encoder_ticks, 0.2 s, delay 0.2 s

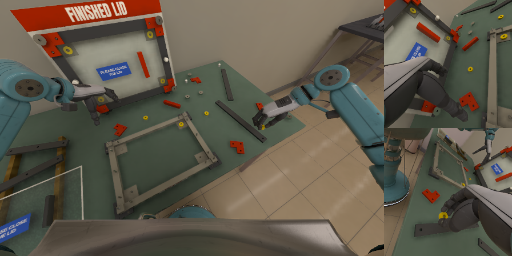R joints 46 52 -27 97 94 -92 -62, 460 -284 88, 0 0 -100, -1 100 0, 15, tips 15 31 124, 24 60 126, 7 62 125. L joints 35 56 -11 120 58 -84 16, 492 319 141, 0 0 -100, -95 30 0, 96, tips 15 12 123, 21 -106 124, 4 -106 125. Torso joints 257. Base. Head 0 55. Camera 160 1 501, 57 0 -82, 0 -100 0
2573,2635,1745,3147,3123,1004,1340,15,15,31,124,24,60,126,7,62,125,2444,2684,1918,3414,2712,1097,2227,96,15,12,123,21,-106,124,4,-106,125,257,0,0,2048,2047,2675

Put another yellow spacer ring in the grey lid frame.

2575,2634,1743,3146,3122,1002,1341,0,16,37,123,23,56,125,6,60,124,2442,2684,1918,3414,2712,1099,2227,96,15,12,123,21,-106,124,4,-106,125,257,-6,14,2023,2049,2674
